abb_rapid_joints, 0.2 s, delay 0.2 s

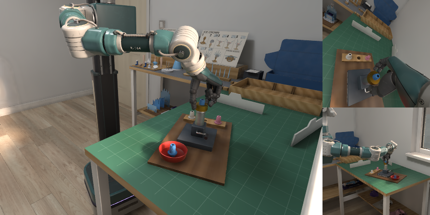R joints 79 10 -78 54 105 -67 -52, 632 103 944, -1 2 -100, 1 100 2, 49, tips 15 15 124, 24 78 126, 6 79 125, -10 40 66, -22 39 59. Torso joints 692. Camera 1063 -342 1179, -77 51 -39, 54 84 4
MoveAbsJ [79.3,9.9,-77.7,53.5,104.7,-67.0,-52.4], vmax, fine, tool0;
g_MoveTo 48.6;
Set_thumb [15.0,15.0,124.4];
Set_index [24.0,78.1,125.5];
Set_middle [5.9,79.1,125.2];
Set_ring [-9.8,40.1,65.9];
Set_little [-21.7,38.9,59.2];
Set_torso [692.4];

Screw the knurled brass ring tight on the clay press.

MoveAbsJ [80.1,4.0,-76.1,41.2,109.0,-77.0,-70.7], vmax, fine, tool0;
g_MoveTo 21.6;
Set_thumb [15.0,23.1,124.0];
Set_index [24.1,69.2,125.6];
Set_middle [5.8,69.8,125.0];
Set_ring [-9.8,40.1,66.1];
Set_little [-21.3,38.9,58.8];
Set_torso [691.0];
